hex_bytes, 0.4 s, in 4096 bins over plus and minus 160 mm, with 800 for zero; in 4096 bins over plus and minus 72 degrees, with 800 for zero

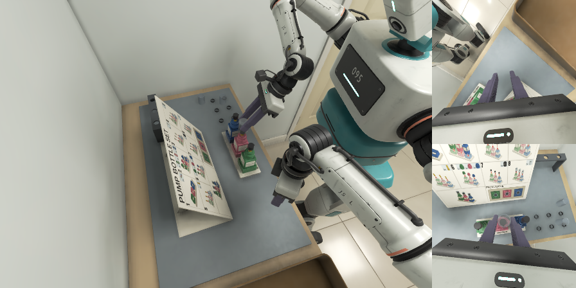R 93 558 500, -50 87 -1, -3 0 100, 35. L 175 577 233, 0 100 0, -46 0 -89, 35. Base. Camera 754, -1 81 59, 100 1 0

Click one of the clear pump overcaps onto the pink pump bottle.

74680593D800800800C6C800800800800800800BAB800800800
